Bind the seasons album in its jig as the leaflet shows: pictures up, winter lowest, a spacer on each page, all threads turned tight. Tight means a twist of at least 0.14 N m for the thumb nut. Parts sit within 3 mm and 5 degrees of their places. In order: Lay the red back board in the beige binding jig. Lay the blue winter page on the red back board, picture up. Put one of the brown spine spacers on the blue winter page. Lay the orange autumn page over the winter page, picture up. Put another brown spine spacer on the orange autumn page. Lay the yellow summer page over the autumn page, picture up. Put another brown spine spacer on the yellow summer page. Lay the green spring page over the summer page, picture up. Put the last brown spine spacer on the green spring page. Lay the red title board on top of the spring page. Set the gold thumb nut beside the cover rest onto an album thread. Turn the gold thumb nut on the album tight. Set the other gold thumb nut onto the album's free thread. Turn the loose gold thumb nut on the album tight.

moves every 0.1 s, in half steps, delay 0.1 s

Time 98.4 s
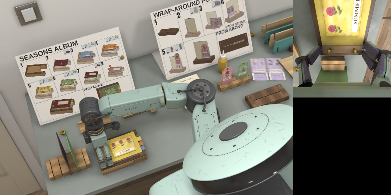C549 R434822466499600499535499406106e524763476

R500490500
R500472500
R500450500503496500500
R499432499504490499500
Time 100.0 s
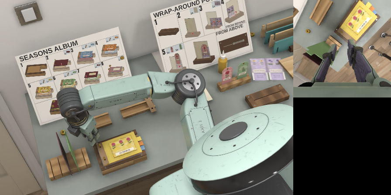C549 R427788461502597523588510453020e513743470

R478490482511466495500
R479490484511464495500
R478490482511464495500
R478490482511466495500
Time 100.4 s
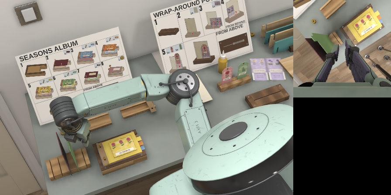C549 R423786457499595531597509478016e508740468

R478494482511466495500e480500494
R478500482511464495500
R479504484511464495500
R478506482510464496500
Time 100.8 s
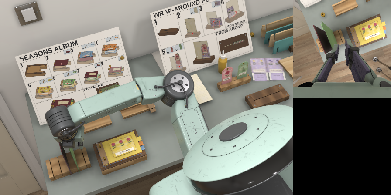C549 R418785454494592538600505504016e504740467

R478508482509466495500
R478508482511466495500
R481506485510470496500
R486504488506478497500
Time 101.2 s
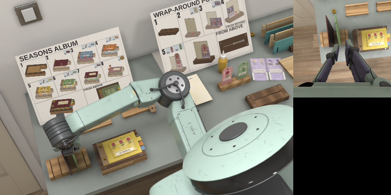C549 R413787450487590542596500528016e501740466

R492504494503486497500
hold
hold
hold
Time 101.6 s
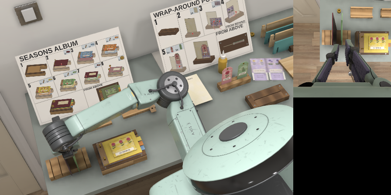C549 R412787449486589543594498534016e501740466

R498510504
R495520510
R494532517
R492536518
R495532515
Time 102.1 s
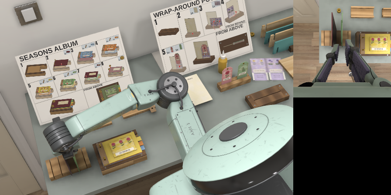C549 R411792452486589543594498534016e500743467

R498520510
R498508504
hold
hold
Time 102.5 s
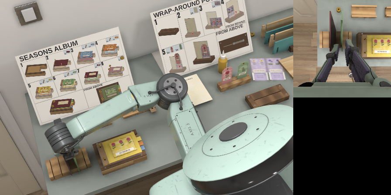C549 R411796454486589543594499534016e501744467

R500500500501500501484
hold
R500500500500500500500
hold
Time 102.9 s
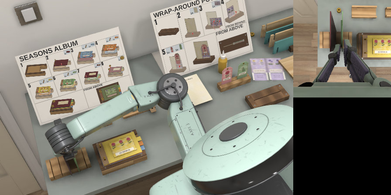C549 R411796454485589543594499534002e501744467

hold
hold
R501488499
R503474500499500501500
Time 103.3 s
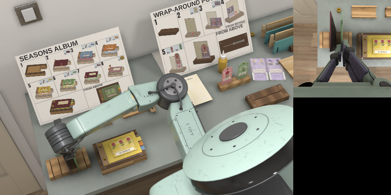C549 R411795453486589543594499534001e501743467

R510460507497500508500
R519456515495500515500
R532460522492500524500
R542468527489500529500
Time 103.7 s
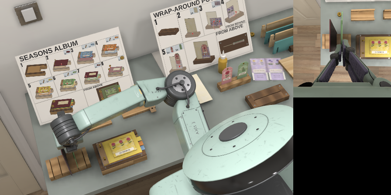C549 R415787456476589540594510534001e511743469

R549476528486500535500e615548529
R553486524485498534500e615562523
R560498523488500534500e621574515
R565508519488500534500
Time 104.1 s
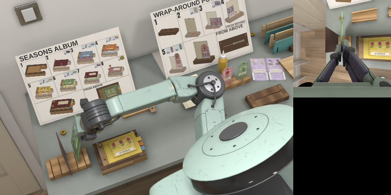C549 R426783461454583532588536532001e536755474

R567514516488500534500
R569514515486500532500
R569514515488500534500
R569516515488500534500
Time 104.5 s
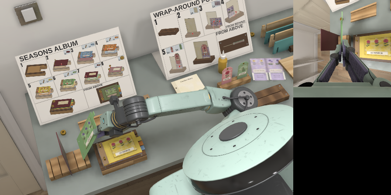C549 R441786465435572525576559528001e562776470

R568518513486500535500
R562522510486500532500
R554534507486500532500
R547542503488500534500
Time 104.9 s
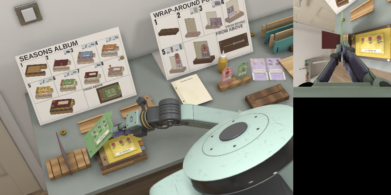C549 R454791467419556519559578521001e581804453

R545546501486500535500
R545548501488500534500
R544548500488500534500
R541548500486500532500
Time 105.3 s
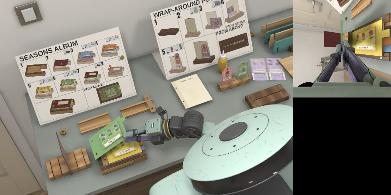C549 R463801467407534515536592513001e584834424

R537546501488498528500
R532544502491498525500
R521534502494500517500
R510522499496500507500
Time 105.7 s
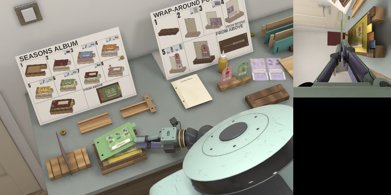C549 R470809467402516513517598507001e578849400

hold
R501504501499500501500
hold
R500500500500500500500
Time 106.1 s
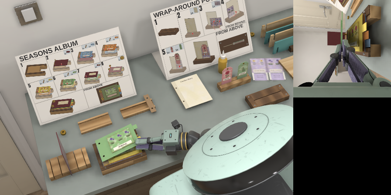C549 R470811467402515513516599506001e577849399

hold
R500502500
R500506500
R500510500499500501500
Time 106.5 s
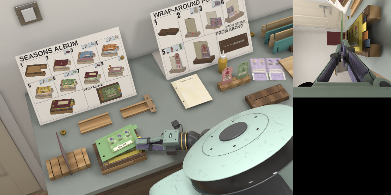C549 R470811467402516513517598506001e577849398

R500514500498500504500
R500522500498500507500
R501528501497500508500
R501526501496500507500
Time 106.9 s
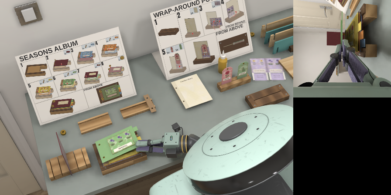C549 R470815467401511513512599504001e575851393

R501522501497500506500e488510476
R500512500
hold
hold
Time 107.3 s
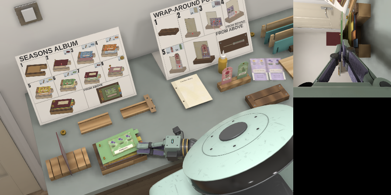C549 R470818467401509513509600503001e574852390

hold
R501500499499500501510
hold
R504500502500500500504
